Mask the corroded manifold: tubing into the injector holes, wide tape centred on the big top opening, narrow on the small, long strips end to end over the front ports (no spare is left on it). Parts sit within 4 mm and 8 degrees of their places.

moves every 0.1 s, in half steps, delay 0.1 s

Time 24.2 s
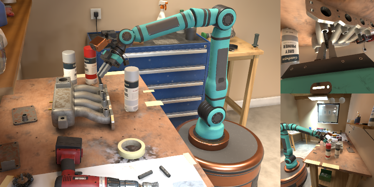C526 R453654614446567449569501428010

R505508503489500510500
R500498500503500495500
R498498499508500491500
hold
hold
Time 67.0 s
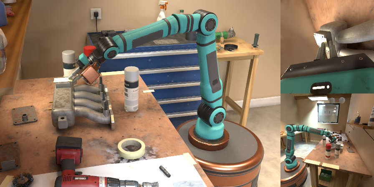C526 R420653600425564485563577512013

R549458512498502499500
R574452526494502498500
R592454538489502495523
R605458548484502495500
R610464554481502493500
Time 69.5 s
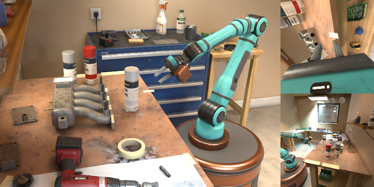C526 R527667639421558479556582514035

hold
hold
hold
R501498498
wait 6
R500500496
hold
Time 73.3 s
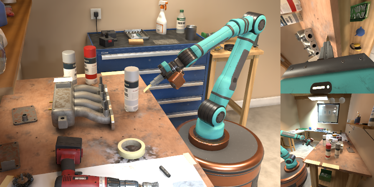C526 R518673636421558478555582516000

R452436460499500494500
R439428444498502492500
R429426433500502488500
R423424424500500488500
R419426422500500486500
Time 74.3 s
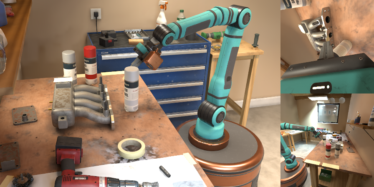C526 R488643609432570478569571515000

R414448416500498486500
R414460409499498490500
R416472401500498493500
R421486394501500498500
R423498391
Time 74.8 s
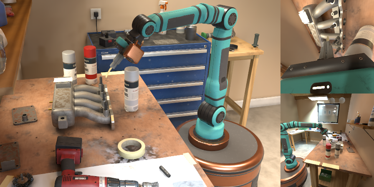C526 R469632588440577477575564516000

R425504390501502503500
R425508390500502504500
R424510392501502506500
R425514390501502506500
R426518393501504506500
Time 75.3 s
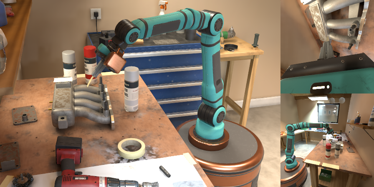C526 R451634563439576479575564516000

R425522395501504506500
R430528402504504505500
R432536414505504503500
R442542432504506500500
R451544450504506500500
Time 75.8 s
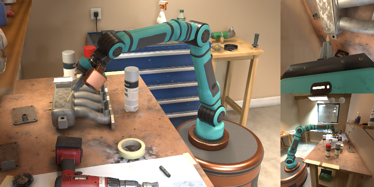C526 R435640540437575483574566515000

R462542466503504499500
R474534478503504499500
R485522490503502499500
R495506497
hold
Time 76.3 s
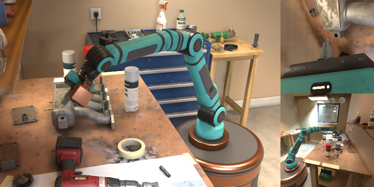C526 R426649531437576488575565514000

hold
hold
hold
R501496506
hold
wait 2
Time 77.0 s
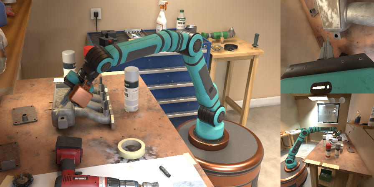C526 R426649532437576488575565515000

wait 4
R505510503
R507526504500502500500
R509534504
R509532504
R511526505
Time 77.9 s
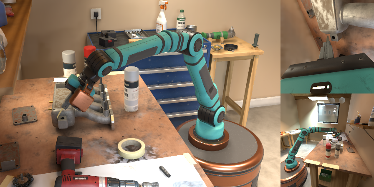C526 R427654532437576488575564514000

R513522506
R512522503
R512522503
R509522504
R507518504498500499500
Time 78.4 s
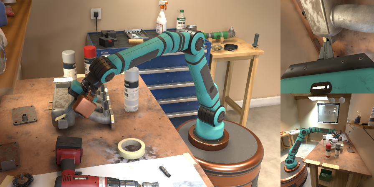C526 R429660532437576488575565514000

R505512503
hold
hold
hold
R501496503500500500510
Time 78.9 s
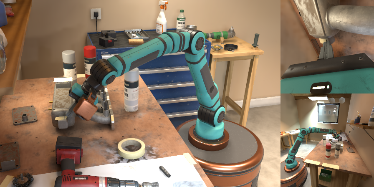C526 R430663532437577488575564514000

R501496503500500500507
hold
R503498502
R505502503
R508504503
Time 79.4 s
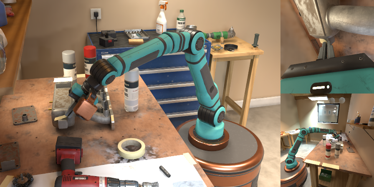C526 R430663532437577488575564514004

R508506503
R506506502
R503506502500500500505
R501506503
R499504502500500500503
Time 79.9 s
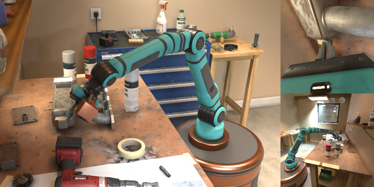C526 R431665533437577488575564514008

R496502502
R494502501502500501506
R494502501
R497504501
R499502502
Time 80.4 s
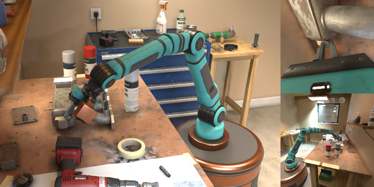C526 R429667532437577489575564514017

hold
hold
R503492502
R508482503
R517468504
R528456501498500499500
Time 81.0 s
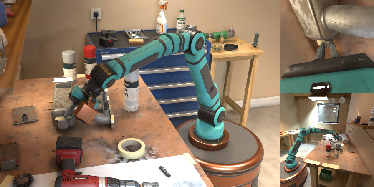C526 R430666532437577489575564514017

R534450491
R531446482497498498500
R516436489498498499500
R499426509500500500500
R489434521
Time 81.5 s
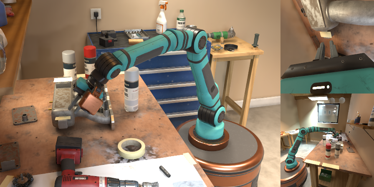C526 R435654530438577487576564514017

R489450521502502501500
R494472513
R498486506
hold
hold
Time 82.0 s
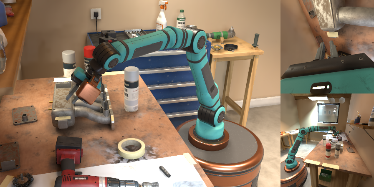C526 R433646533437577489576564514017

hold
B500496500
B498485500
B496470500
B495455499
B494446499
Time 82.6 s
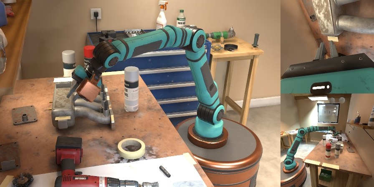C526 R433646541437577489576564514017

B494441500
B494443500
B494450500
B495462499
B497476499
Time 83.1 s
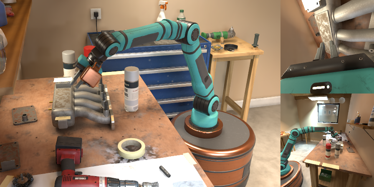C526 R431646570437577489576564514017

hold
hold
hold
hold
hold
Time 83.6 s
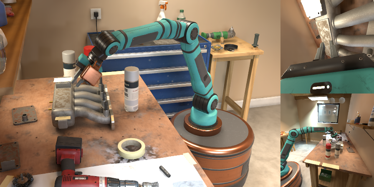C526 R430646573437577489576564514017

R493494515493504493500
R482492529484508485500
R469488549471516474500
R459484564464520467505
R452480571458522461500
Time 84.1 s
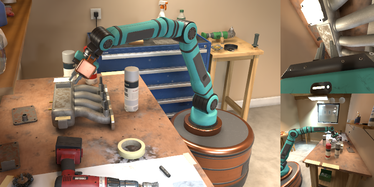C526 R426645579444582484582557502018

R447478575456522457500
R447478575454524456500
R447478575454524456500
R449478576454524456500
R446478577454524456500
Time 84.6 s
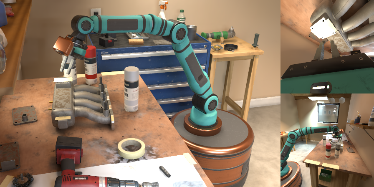C526 R415641595468587463593522472022

R444476576453524458500
R443476578453524458500
R442478579454522456500
R442480584456522457500
R442486591458522454500
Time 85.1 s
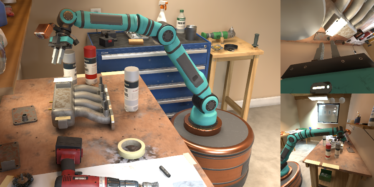C526 R401637612487577437586478455022

R445492600462520452500
R459510612466516450500
R478524619472512451500
R503538621477508454500
R520544620482506458500
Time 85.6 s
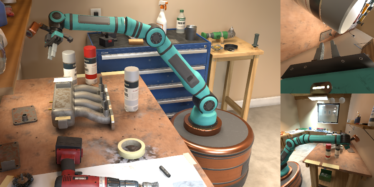C526 R391639635503559420563437456022

R531552618485506460500
R538556615488508464500
R543558611488508466500
R545556607489510469500
R545558605491510470500
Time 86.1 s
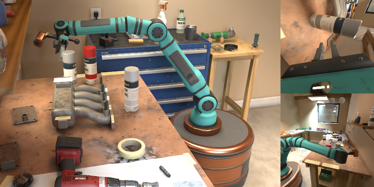C526 R398651661513547413539417461022

R544560602492512471500
R544558597491512473500
R544558595490512475500
R542554591491512477500
R539552584492510478500
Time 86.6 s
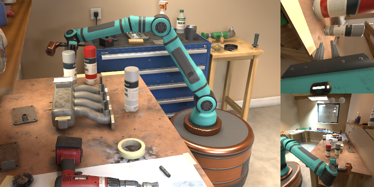C526 R408664684514537408516407466022

R532542568495508482500
R525528549494506487500
R514514526
hold
hold
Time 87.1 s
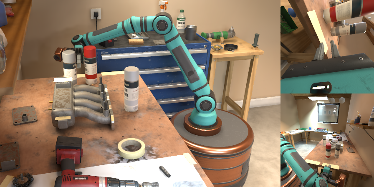C526 R413672696512531406504405470022

hold
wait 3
R503498495
hold
hold
hold
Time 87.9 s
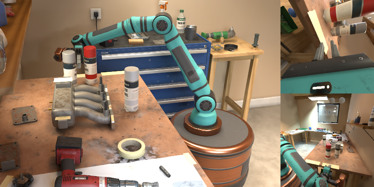C526 R413672696512531406504405469022

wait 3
R502504497494500498500
R502512497487500499500
R503522495479500496500
R503524495473500497500
R503526495472500496500
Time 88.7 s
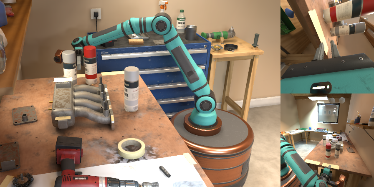C526 R413674696512524404503403476022

R502528494472500496500
R504528491474500495500
R505524484478500498500
R506518475484498499500
R506512468
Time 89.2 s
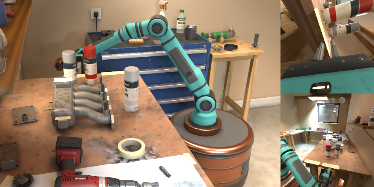C526 R413681694513504401500400496022

R504504467
R506500473
R505498482
R504498491
hold
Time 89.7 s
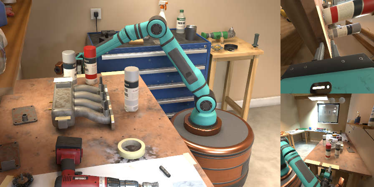C526 R414683688514500401500400500022

R503496499500500500478
hold
hold
hold
hold
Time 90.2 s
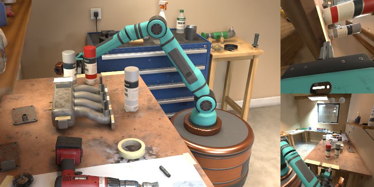C526 R414683688514500401500400500000

hold
R502484497
R502468494
R502448489501502498500
R503428488501502498500
R501412487504506498500
R500428488508506495500
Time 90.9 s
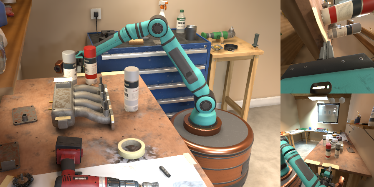C526 R414678688513502401499400497000

R496450495514508493500
R498454496514508493500
R500452496517508492500
R502450497517506492500
R501448498519504489500
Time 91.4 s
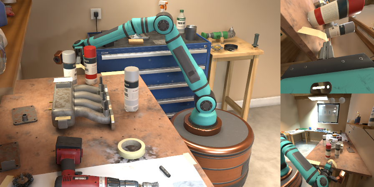C526 R414665686508511401494401488000

R502444497520502487500
R503432495524502485500
R504422493525500483500
R505408492529496481500
R506402490530494479500
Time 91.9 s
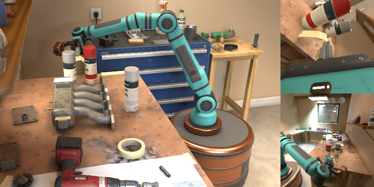C526 R414652685509527404484405472000

R509396482530492479500
R513394475529490481500
R521396464527488484500
R526402452525486487500
R533410438522486492500
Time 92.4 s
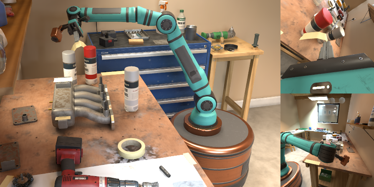C526 R415632682519545412473417452000

R536418428519486500500
R542428420515488507500
R545438415512488515500
R549448413510486521500
R550456411506486528500
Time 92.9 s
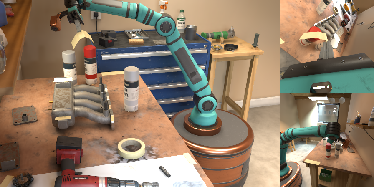C526 R424612666528558424479426436000

R551468414506484532500
R547480419503484535500
R543492425503484535500
R539500432502482534500
R536510437503480533500
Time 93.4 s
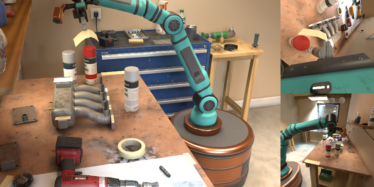C526 R434606647521568430505427431000

R534516443503478533500
R532522447504478531500
R531522451505476529500
R530524457506474528500
R529526459507472526500
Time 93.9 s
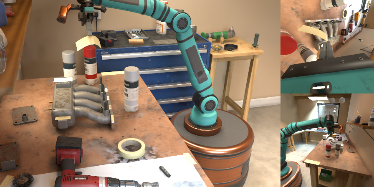C526 R441610634515574434534434433000

R528526463508470524500
R530526465508468524500
R528526468508468522500
R527526470509468520500
R527526472510468518500
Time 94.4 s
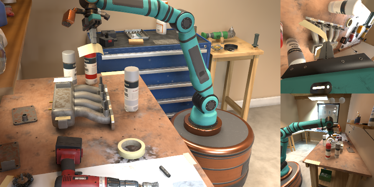C526 R447617625515581443561447441000

R527528472513466518500
R528526475511466516500
R528526475511466516500
R527528477511466516500
R528528478513464518500
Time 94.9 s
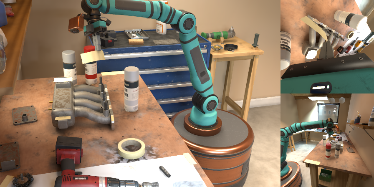C526 R453624618517587454581461456000

R528530478514464519500
R528530478514462519500
R530532479514462519500
R528534478513462520500
R530538479513462520500
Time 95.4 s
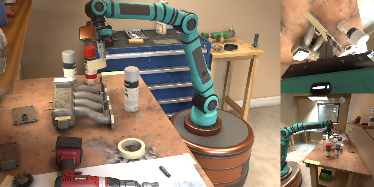C526 R459631613515593468595477478000

R528538478513462520500
R526542478514462519500
R522548481514464519500
R518558483514466519500
R515566488513472518500
